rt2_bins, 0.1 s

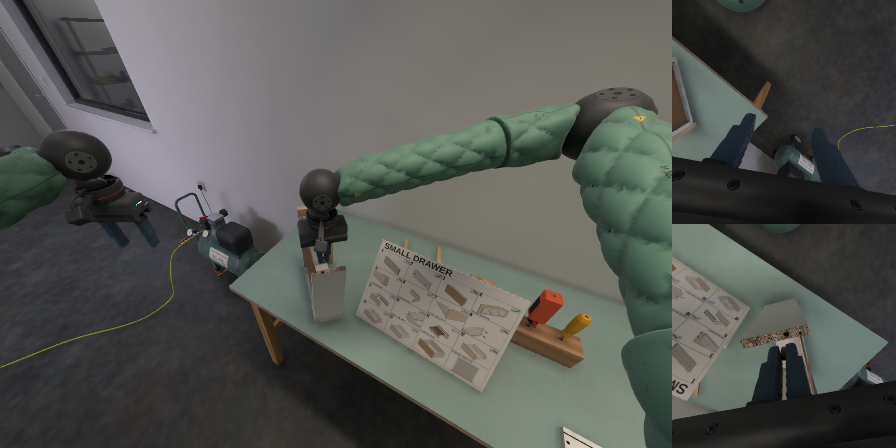R 578 36 347, 6 1 -100, -24 97 0, 6. L 560 468 422, 0 0 -100, 0 100 0, 62. Base. Camera 149 6 801, 78 -1 -62, 0 -100 0

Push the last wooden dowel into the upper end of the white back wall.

0 128 128 122 128 128 128 254 128 128 128 128 128 128 112 128 128 128
